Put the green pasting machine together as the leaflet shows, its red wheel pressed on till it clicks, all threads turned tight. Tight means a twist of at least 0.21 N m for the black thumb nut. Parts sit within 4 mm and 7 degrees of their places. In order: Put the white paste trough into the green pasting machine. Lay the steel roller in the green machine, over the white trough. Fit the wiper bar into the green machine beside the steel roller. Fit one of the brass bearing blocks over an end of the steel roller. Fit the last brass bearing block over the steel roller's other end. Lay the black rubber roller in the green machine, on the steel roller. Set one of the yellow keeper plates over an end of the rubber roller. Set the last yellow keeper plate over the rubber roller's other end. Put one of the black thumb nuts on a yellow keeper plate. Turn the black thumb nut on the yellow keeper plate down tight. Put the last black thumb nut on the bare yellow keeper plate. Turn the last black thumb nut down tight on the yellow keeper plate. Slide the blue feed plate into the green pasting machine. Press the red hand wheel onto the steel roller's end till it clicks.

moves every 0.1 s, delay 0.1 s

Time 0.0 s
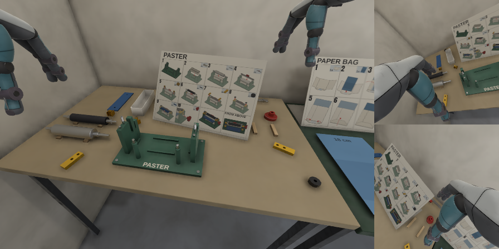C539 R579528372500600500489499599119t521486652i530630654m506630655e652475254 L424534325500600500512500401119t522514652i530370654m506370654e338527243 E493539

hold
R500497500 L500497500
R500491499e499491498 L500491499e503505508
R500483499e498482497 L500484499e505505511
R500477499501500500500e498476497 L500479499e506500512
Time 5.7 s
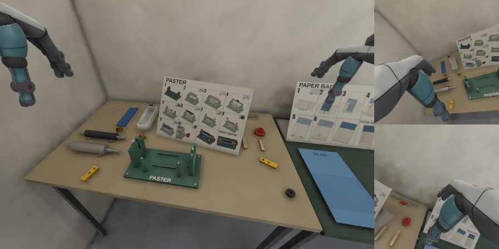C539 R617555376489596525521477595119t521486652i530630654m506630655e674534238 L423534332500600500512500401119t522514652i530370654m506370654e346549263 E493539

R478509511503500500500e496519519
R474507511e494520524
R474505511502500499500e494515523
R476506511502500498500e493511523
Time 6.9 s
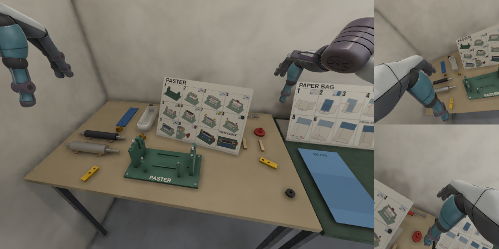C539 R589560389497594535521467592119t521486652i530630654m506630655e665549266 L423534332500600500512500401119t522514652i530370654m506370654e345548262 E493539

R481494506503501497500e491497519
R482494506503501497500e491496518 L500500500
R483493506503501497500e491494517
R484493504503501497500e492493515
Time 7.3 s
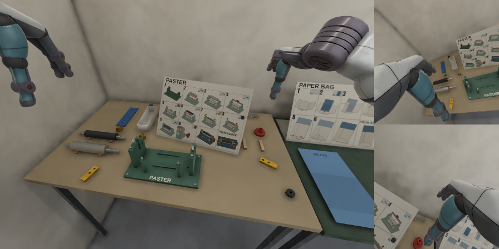C539 R581557392502592539521462590119t521486652i530630654m506630655e662547274 L423534332500600500512500401119t522514652i530370654m506370654e346549263 E493539

R485492503503501497500e493495514
R486492503503501497500e492494514
R487493504503501498500e492494513
R489492503503501498500e494492510
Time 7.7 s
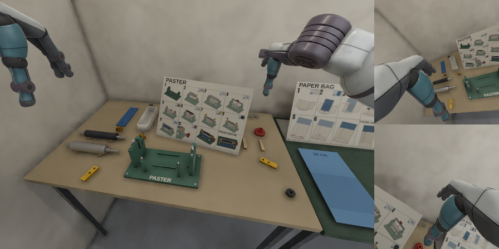C539 R575553394507590543521457588119t521486652i530630654m506630655e658545280 L423534332500600500512500401119t522514652i530370654m506370654e346549263 E493539

R490495502503500498500e495495508
R491493502503500498500e496494507
R492494502502500498500e497494506
R493495501502501498500e495495507
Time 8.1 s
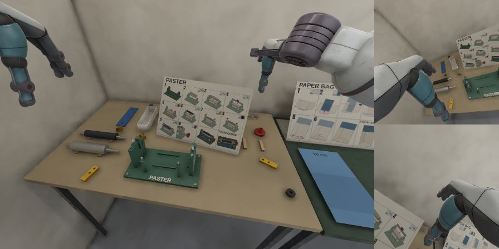C539 R571550395510588547520452586119t521486652i530630654m506630655e656541284 L423534332500600500512500401119t522514652i530370654m506370654e346549263 E493539

R495496501e498496504
R496498501501500499500
R498498500
R499497500
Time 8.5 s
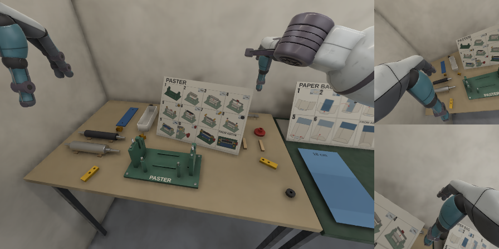C539 R569549395512587548520450584119t521486652i530630654m506630655e655540286 L423534332500600500512500401119t522514652i530370654m506370654e346549263 E493539

hold
hold
L502506510501505501500t500497501i500503501m500503500e498498496
L505512521502511501500t500494501i500507501m500507500e496498493
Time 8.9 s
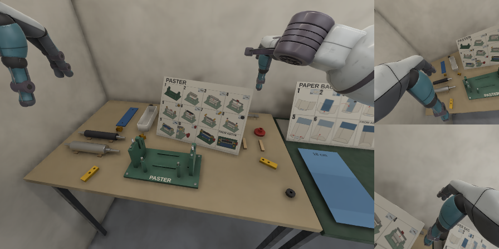C539 R569548395512587548520450584119t521486652i530630654m506630655e654540286 L423534333500600500511501401119t522514652i530370654m506370654e346549263 E493539

L507519534503518501500t500490501i500510501m500510500e499508497
L509525544504523501500t500489501i500510500m500511500e503517502
R499500501 L510530552505527501500t500489500i500510500m500511500e508524508
L511532554505528501500t500489500i500510500m500511500e514532516
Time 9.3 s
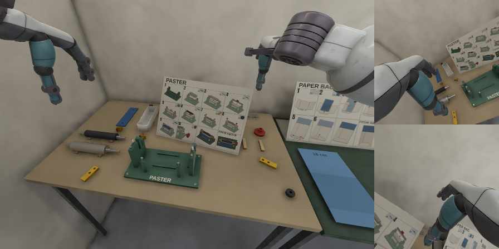C539 R569548395512587549520450584119t521486652i530630654m506630655e654540287 L426543348498600504482504402100t522502653i530382655m506381654e346552262 E493539

L511532554506529501500t500496500i500502500m500501500
L512531555506529501500t500483500i500511500m500506500
L511531555506528502500t500499500i500501500m500502500
L512532555506528502500t500497500i500501500m500502500
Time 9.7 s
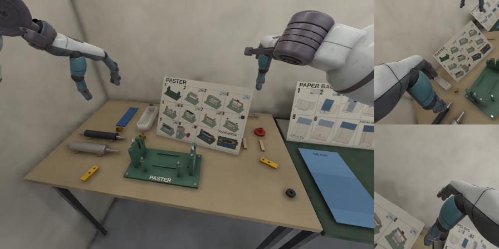C539 R569548395512587548520450584119t521486652i530630654m506630655e654540287 L431555372499599512443509418079t522489654i530392655m506389654e353563271 E493539

L512532555506528503500t500505500i500498500m500502500
L512532555506528504500
L512532555507528506500
L512531554507528506500
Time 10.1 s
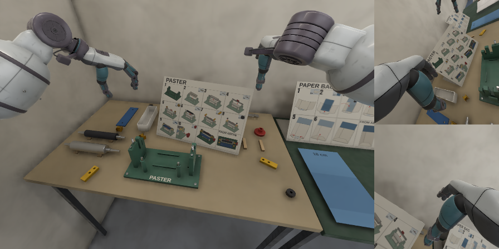C539 R569548395512587548520450584119t521486652i530630654m506630655e654540286 L436569395501598519414511450080t522492654i530391655m506391654e366570285 E493539

L512531554506528506500
L512532553506527506500
L511534549506525506500
L510537543506522506500
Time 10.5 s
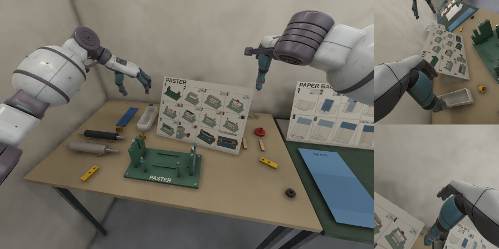C539 R569548395512587548520450584119t521486652i530630654m506630655e654540287 L440582419503596526401506489080t522492654i530391655m506392654e386568302 E493539

L507540533504516505500
L504541522503510504500
L501542511502505503500e517504506
L500543503501502502500e507513499
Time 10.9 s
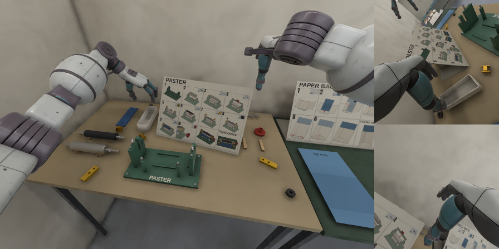C539 R569548395512587548520450584119t521486652i530630654m506630655e654540286 L443600431505595530401501512080t522492654i530391655m506392654e405564314 E493539

L499536500e502515497
L500527500e502513496
L500514500e500507498
R501500500 L501505500e499501498
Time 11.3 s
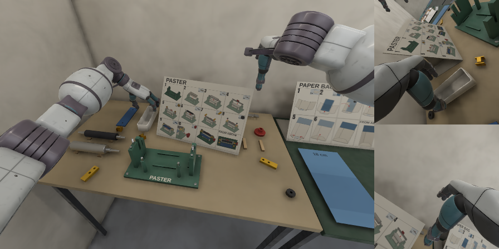C539 R569548395512587548520450584119t521486652i530630654m506630655e654540286 L443614432504595531401500512080t522492654i530391655m506392654e408569313 E493539

Le499500499
hold
hold
hold
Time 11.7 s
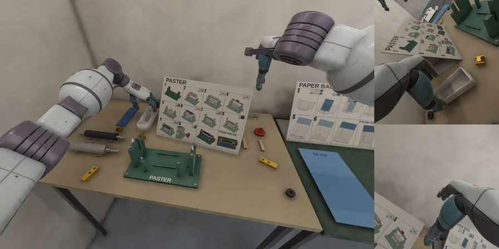C539 R569548395512587548520450584119t521486652i530630654m506630655e654540286 L443614432504595531401500512080t522492654i530391655m506392654e408569313 E493539

hold
L499510499
L499521499
L499527499
L499525499
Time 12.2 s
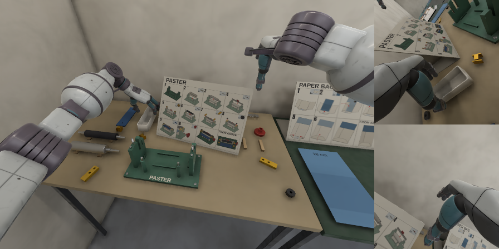C539 R569548395512587548520450584119t521486652i530630654m506630655e654540287 L443620432504595531401500512080t522492654i530391655m506392654e408571313 E493539

L499520499
L500513499
hold
L500502500
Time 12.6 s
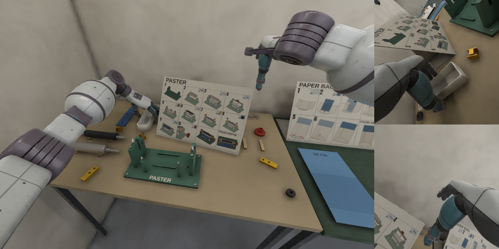C539 R569548395512587548520450584119t521486652i530630654m506630655e654540286 L442627431504595531401500512080t522492654i530391655m506392654e410575312 E493539

hold
L500500500
Lm500502500
Lt500497500i500503500m500505500
hold
Li500503500m500505500
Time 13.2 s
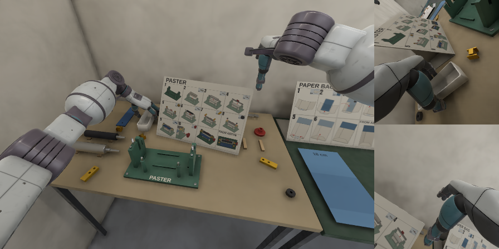C539 R569548395512587548520450584119t521486652i530630654m506630655e654540286 L442627431504595531401500512079t522492654i530392655m506394655e410575312 E493539

Lt500497500i500504500m500505500
Lm500505500
Lt500497500i500504500m500505500
Lt500497500i500504500m500505500
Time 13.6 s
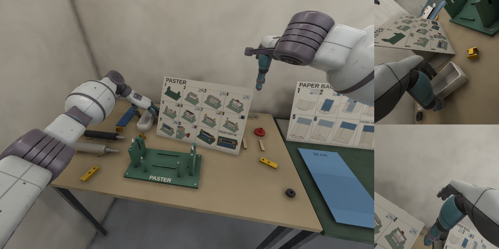C539 R569548395512587548520450584119t521486652i530630654m506630655e654540286 L442627431504595531401500512070t522488654i530397655m506400655e410575312 E493539

Lt499497500i500504500m500505500
Lt499497500i500505500m500505500
Lt500496500i500505500m500505500
Li500505500m500505500
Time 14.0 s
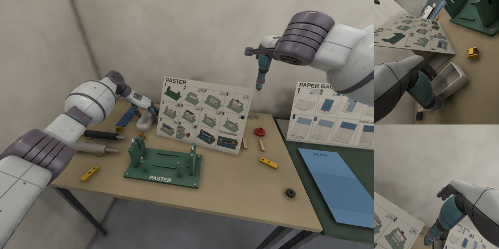C539 R569548395512587548520450584119t521486652i530630654m506630655e654540286 L442627431504595531401500512061t521485654i530401655m506406655e410575312 E493539

Lt500496500i500506500m500505500
Lt500501500i500506500m500500499
Li500506500
Lt500497499i500502499m500502499
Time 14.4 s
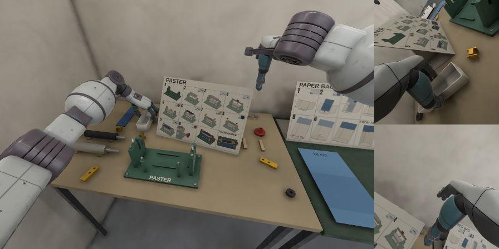C539 R569548395512587548520450584119t521486652i530630654m506630655e654540286 L442627431504595531401500512056t521484654i530408655m506409655e410575312 E493539

Lt501490499i500504499m500504500
Lt501484498i500507498m500506499
L500498500t501483498i500509498
L500489500i500510498m500506499
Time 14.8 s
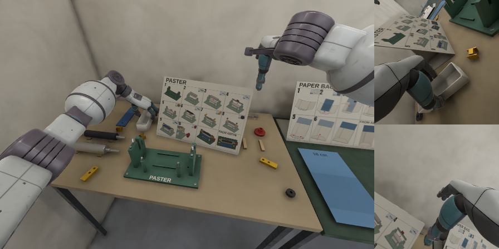C539 R569548395512587548520450584119t521486652i530630654m506630655e654540286 L442627431504595531401500512054t522483653i530409655m506409654e410575312 E493539

L500479500
L500469500
L500461500
L500449500e492477503
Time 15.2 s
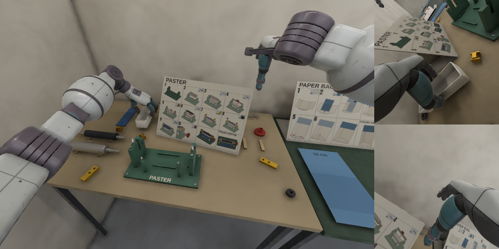C539 R569548395512587548520450584119t521486652i530630654m506630655e654540286 L442620431503595531401500512053t522483653i530409654m506410655e408573312 E493539

L500442500e493472504
L500437500e497470505
L501438497499499499500e496472503
L505440490499493499500
